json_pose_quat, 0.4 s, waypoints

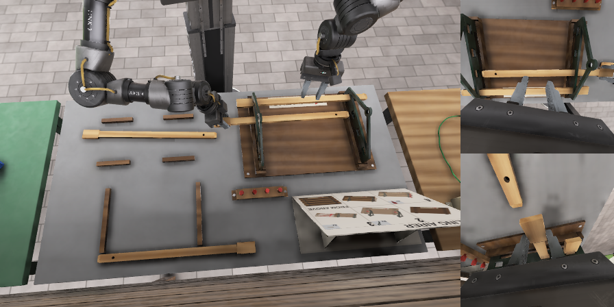R 384 -44 73, 6 43 -90, -99 16 0, 35. L 432 226 224, 19 -8 -98, -37 -93 0, 36. Base. Camera 828 -149 920, -35 10 -93, 23 97 2
{"right": {"position": [0.384, -0.044, 0.073], "rotation": [0.167, -0.633, 0.741, 0.145], "gripper": 0.035}, "left": {"position": [0.432, 0.226, 0.224], "rotation": [0.021, 0.976, -0.189, 0.102], "gripper": 0.036}, "base": [0.000, 0.000, 0.000]}

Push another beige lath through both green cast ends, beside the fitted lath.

{"right": {"position": [0.389, -0.008, 0.073], "gripper": 0.000}}
